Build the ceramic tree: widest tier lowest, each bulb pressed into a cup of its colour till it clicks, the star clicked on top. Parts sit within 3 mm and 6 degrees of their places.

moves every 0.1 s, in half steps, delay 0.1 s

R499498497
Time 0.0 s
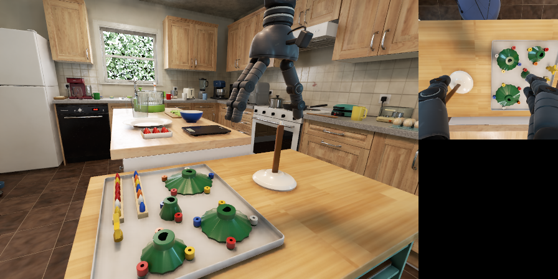C515 R535515367500600500407499464152t500408677i515590678m485590678e639401385

B501501505
B503504517
B505509533
B508513548
B510516559
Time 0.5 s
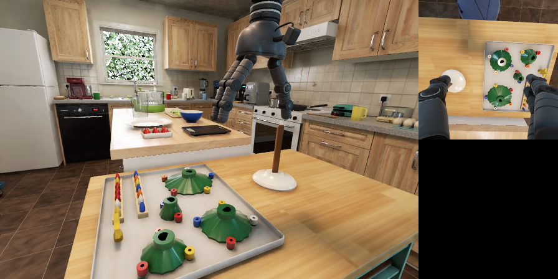C515 R519515358499600499410499456152t500408677i515590678m485590678e621402386

B511518566
B511518568
B510518565
B509516560
B508513548
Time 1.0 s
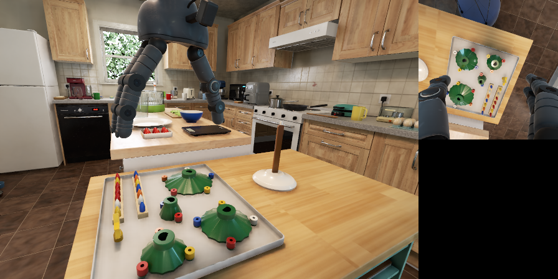C515 R481515330500600500423500436152t500408677i515590678m485590678e574401381

B506509535
B503505517
hold
hold
hold
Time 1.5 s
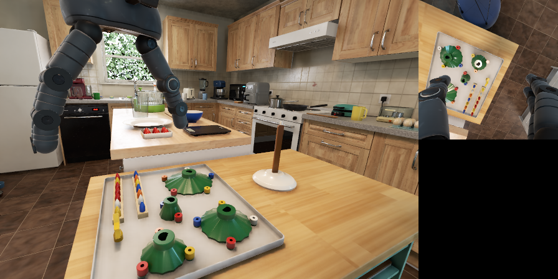C515 R472515320500600500427500431152t500408677i515590678m485590678e561401377

hold
hold
hold
hold
hold
